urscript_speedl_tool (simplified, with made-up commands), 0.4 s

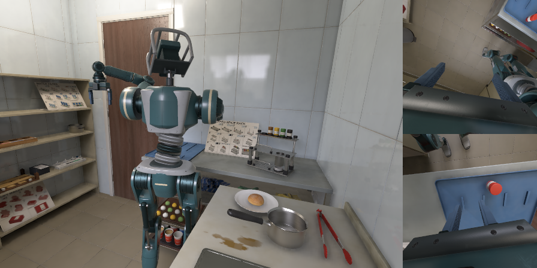R -173 398 1441, 0 100 -1, -97 1 22, 41. L -615 93 1233, 0 100 0, 99 0 -13, 110. Base. Camera 519, 1 22 98, 100 -3 0

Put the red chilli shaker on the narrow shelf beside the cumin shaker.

right: speedl(in_tool([0.016, 0.158, 0.049, -0.01, -0.02, -0.43]), a=5)
right: rq_move(160)
left: speedl(in_tool([0.000, 0.000, 0.000, 0.00, 0.00, 0.00]), a=5)
left: rq_move(0)
set_base([0.000, 0.000, 0.000])
